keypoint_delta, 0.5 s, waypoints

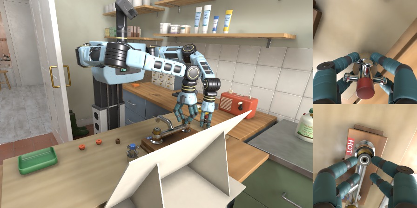R 149 334 737, 0 100 0, 79 0 -61, 23, tips 18 -20 131, 19 19 131, -19 18 131, -19 -18 131. L 286 410 854, 0 100 0, 34 0 94, 20, tips 19 19 130, 19 -18 130, -19 -17 130, -19 18 130. Base. Camera 446, 2 34 94, 100 -5 0

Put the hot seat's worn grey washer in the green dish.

R500500500497501502504501497t500498500i500501500m500493500r500507500 L500499500495501485505501514t499484494i503526487m503525487r503474487 B500500500
